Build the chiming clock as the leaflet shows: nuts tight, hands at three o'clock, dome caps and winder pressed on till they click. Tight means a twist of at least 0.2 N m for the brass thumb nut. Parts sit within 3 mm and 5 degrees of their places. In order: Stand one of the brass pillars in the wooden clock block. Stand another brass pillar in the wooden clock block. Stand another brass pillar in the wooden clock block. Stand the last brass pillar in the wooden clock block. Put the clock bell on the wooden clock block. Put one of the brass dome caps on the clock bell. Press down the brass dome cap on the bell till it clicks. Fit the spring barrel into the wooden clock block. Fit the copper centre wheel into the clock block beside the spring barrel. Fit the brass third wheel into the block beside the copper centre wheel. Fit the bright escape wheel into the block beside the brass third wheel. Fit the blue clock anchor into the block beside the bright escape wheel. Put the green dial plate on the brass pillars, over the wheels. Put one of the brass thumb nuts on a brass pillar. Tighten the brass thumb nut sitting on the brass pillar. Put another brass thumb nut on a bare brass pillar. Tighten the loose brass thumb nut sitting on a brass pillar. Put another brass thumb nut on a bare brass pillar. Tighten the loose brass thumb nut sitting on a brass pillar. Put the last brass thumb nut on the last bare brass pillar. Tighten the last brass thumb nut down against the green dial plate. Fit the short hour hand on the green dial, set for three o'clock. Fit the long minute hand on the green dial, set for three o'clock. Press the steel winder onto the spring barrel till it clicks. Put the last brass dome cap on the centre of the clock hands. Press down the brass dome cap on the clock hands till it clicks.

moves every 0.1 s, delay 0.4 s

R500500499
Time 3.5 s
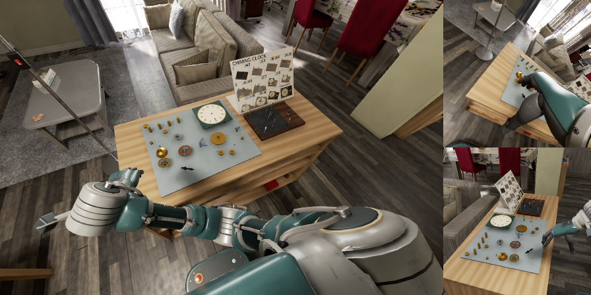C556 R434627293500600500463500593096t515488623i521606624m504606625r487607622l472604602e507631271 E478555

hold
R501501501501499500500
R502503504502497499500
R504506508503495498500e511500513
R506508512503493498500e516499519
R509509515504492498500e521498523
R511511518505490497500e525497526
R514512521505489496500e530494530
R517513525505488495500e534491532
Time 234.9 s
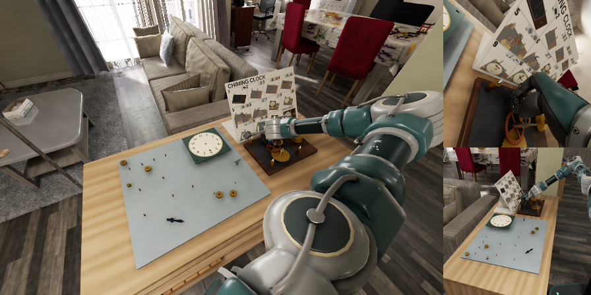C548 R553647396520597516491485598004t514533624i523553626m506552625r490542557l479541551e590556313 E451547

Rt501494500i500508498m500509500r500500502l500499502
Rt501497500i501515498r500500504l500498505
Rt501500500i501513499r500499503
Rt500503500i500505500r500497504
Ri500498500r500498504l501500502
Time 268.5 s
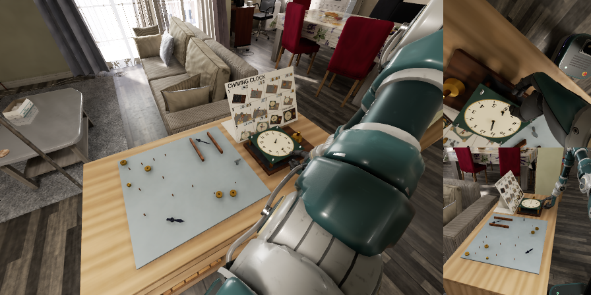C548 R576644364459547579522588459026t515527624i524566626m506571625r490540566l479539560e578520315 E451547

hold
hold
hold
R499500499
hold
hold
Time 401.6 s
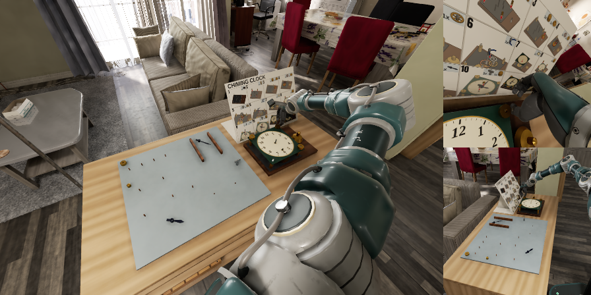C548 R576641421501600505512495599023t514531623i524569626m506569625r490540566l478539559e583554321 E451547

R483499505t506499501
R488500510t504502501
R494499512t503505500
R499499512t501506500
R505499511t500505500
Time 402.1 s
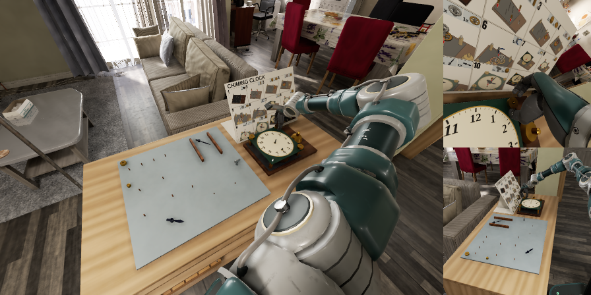C548 R571641416501600505511495599035t513519624i524569626m506569625r490540566l478539559e584551320 E451547

R509499508t498504500
R514498504
R515499498t496501499
R515499492t495500499
R512499487t493497499
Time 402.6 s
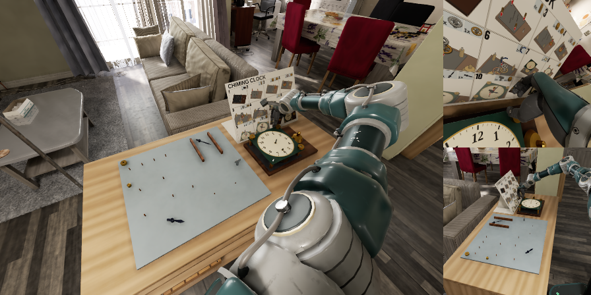C548 R569641422501600505511495599031t519523625i524569626m506569625r490540566l478539559e581556323 E451547

R507500483
R500500482t495492501
R493501483t498491502
R488500487t500493501
R485500491t502495501
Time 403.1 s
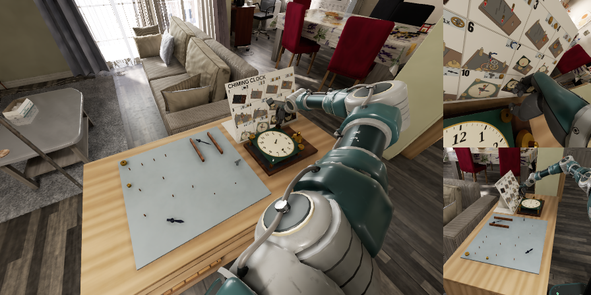C548 R575640423501600505512495599023t518531623i524569626m506569625r490540566l478539559e582555322 E451547

R484499498t504498501
R485499504t505501500
R488499509t504504500
R493499512t504507500
R499499513t503509499
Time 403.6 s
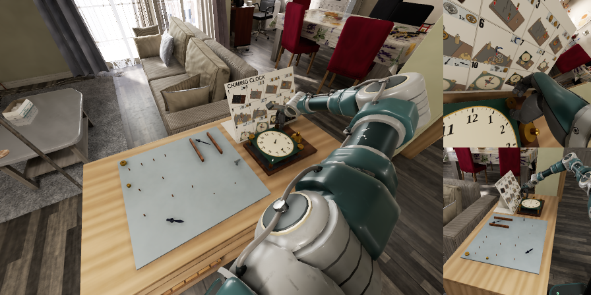C548 R572641416501600505511495599034t510520624i524569626m506569625r490540566l478539559e584551320 E451547

R506499512t501508499
R510499508t499506499
R513499504
R514499498t497501500
R514499492t496499500
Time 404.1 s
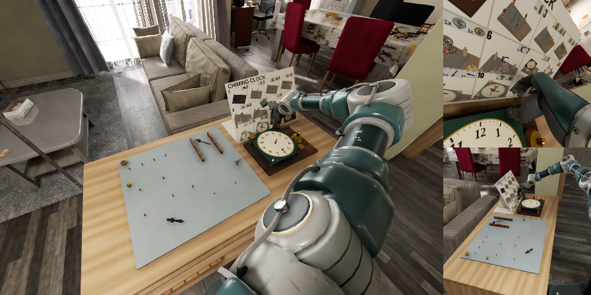C548 R568641421501600505511495599033t517522625i524569626m506569625r490540566l478539559e582555322 E451547

R511499487t496497500
R506500483t496494501
R499500482t497492501
R493500483t498490501
R488501486t501490501
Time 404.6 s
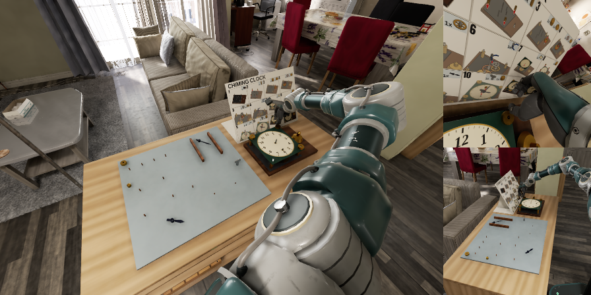C548 R574640423501600505512495599024t518530624i524569626m506569625r490540566l478539559e581556323 E451547

R484501491t503491501
R482500498t505495501
R484500504t504499501
R488500509t504503501
R493499511t503505500
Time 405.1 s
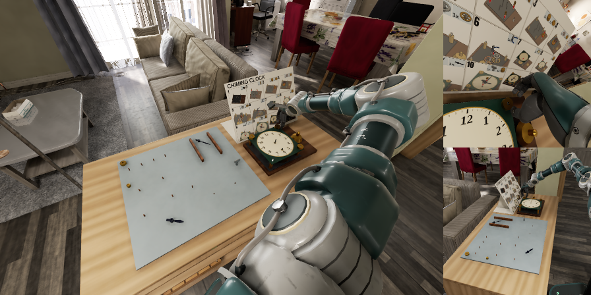C548 R574640417501600505511495599030t510524624i524569626m506569625r490540566l478539559e584550320 E451547

R499499512t501507500
R505499511t500507499
R510499508t498506499
R513498504
R515498498t495503499
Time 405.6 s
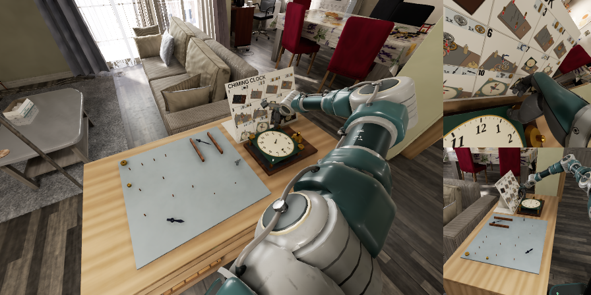C548 R568641419501600505511495599036t516518625i524569626m506569625r490540566l478539559e582554322 E451547

R515500492t495500500
R511500487t496497500
R506500483t496495501
R499500482t497493501
R493500483t498491501
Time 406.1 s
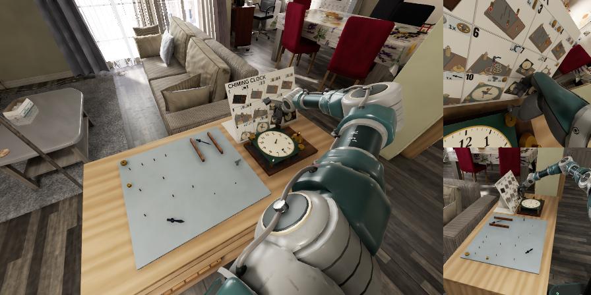C548 R572640424501600505512495599027t518527624i524569626m506569625r490540566l478539559e581556323 E451547

R487500486t500491501
R485500489t502494501
R488500491497500501500t504497501
R494500492495500501500t504500501
R499500494496500501500t503503500
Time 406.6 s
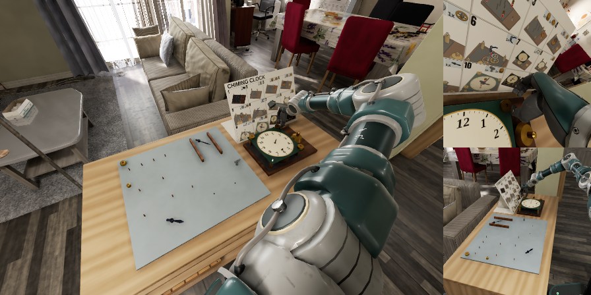C548 R575641418501600505511495599028t511526624i524569626m506569625r490540566l478539559e583551320 E451547

R500500496498500500500t501504499
hold
Rt500502500
hold
hold
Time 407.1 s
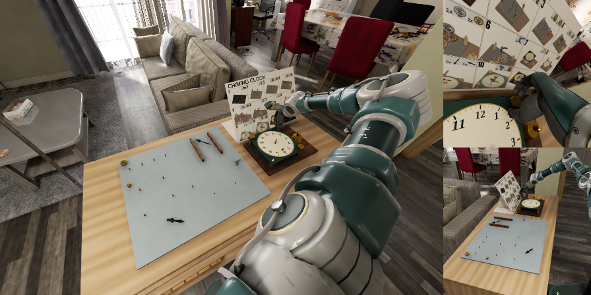C548 R571641414500600501511499599034t514520625i524569626m506569625r490540566l478539559e584550320 E451547

hold
R499499501503500500500
R499498504505500499500
R494499506504500499500
R490499508
R489499512
R493499514501500500500t500506499
